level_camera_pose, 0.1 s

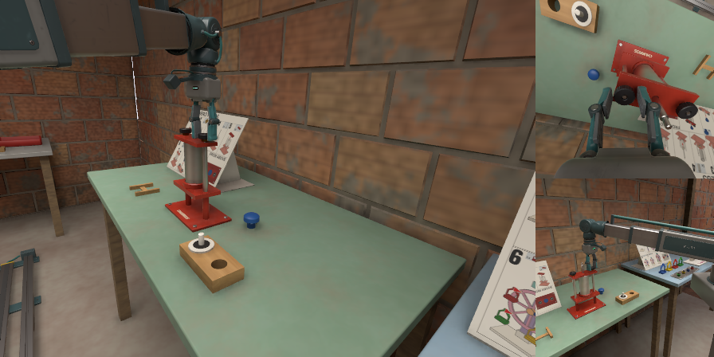R -157 106 685, 0 100 0, -86 0 51, 41. Base. Camera 353, 2 30 95, 100 -5 0
R461526421500600500414500551041 B500500500

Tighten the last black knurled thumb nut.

R461527421500600500416500554001
